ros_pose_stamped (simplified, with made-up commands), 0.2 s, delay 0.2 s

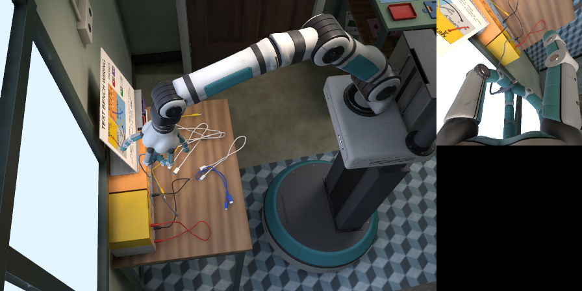R 747 189 1291, 25 7 -97, -1 100 7, 7, tips 0 -11 132, 89 -29 145, 7 10 132, -7 10 132, -89 -29 145. Base. Camera 628 781 2360, -5 -49 -87, -99 11 0
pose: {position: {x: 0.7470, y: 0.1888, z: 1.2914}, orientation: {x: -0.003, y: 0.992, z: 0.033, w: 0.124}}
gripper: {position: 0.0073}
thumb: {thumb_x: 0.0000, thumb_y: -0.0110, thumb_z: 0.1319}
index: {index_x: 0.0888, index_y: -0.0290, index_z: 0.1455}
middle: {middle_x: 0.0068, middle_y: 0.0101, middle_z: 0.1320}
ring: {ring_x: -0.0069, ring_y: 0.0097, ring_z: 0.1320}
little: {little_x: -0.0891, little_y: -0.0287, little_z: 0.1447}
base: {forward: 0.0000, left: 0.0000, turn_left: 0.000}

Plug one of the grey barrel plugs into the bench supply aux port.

pose: {position: {x: 0.7630, y: 0.1893, z: 1.2696}, orientation: {x: -0.003, y: 0.991, z: 0.033, w: 0.127}}
gripper: {position: 0.0000}
thumb: {thumb_x: 0.0000, thumb_y: 0.0012, thumb_z: 0.1224}
index: {index_x: 0.0891, index_y: -0.0293, index_z: 0.1453}
middle: {middle_x: -0.0002, middle_y: 0.0000, middle_z: 0.1233}
ring: {ring_x: -0.0001, ring_y: 0.0002, ring_z: 0.1235}
little: {little_x: -0.0887, little_y: -0.0286, little_z: 0.1448}
base: {forward: 0.0003, left: 0.0000, turn_left: 0.000}
